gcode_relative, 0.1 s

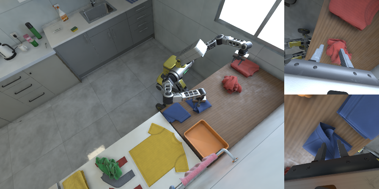R 373 -196 105, 0 0 -100, -79 -61 0, 35. L 435 376 202, 1 0 -100, 100 1 1, 51. Base. Camera 507 -866 1345, -43 29 -86, 73 67 -14

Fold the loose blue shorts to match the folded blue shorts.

T1 G91 G1 X-0.2 Y-4.6 Z-6.8 A0.0 B0.0 C-2.7 S33.9
